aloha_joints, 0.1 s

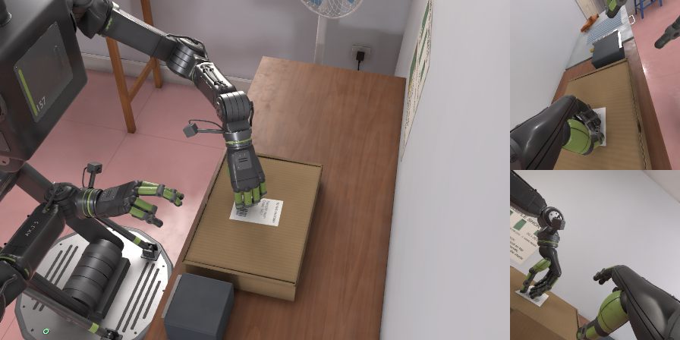R joints 32 49 -96 133 -70 -86 98, 381 -124 157, 86 8 -50, 50 5 86, 90, tips 15 -6 124, 24 99 126, 6 99 125, -10 40 66, -21 39 59. L joints 49 21 -56 90 56 -70 -9, 501 12 74, -2 5 -100, -50 87 5, 12, tips 16 -34 124, 21 -63 126, 4 -59 125, -13 -60 122, -28 -62 109. Torso joints 410. Base. Camera 734 -756 1041, -17 66 -73, 97 25 0
[0.864, 0.370, -0.973, 1.563, 0.978, -1.214, -0.149, 0.12, 0.016, -0.034, 0.124, 0.021, -0.063, 0.126, 0.004, -0.059, 0.125, -0.013, -0.060, 0.122, -0.028, -0.062, 0.109, 0.553, 0.861, -1.668, 2.329, -1.219, -1.501, 1.704, 0.94, 0.015, -0.006, 0.124, 0.024, 0.099, 0.126, 0.006, 0.099, 0.125, -0.010, 0.040, 0.066, -0.021, 0.039, 0.059, 0.410, 0.000, 0.000, 0.000]

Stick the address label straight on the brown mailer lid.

[0.862, 0.375, -0.972, 1.565, 0.979, -1.215, -0.152, 0.11, 0.015, -0.034, 0.124, 0.021, -0.062, 0.126, 0.004, -0.059, 0.125, -0.013, -0.060, 0.122, -0.028, -0.062, 0.109, 0.553, 0.861, -1.668, 2.329, -1.218, -1.501, 1.704, 0.94, 0.015, -0.006, 0.124, 0.024, 0.099, 0.126, 0.006, 0.099, 0.125, -0.010, 0.040, 0.066, -0.022, 0.040, 0.059, 0.410, 0.000, 0.000, 0.000]
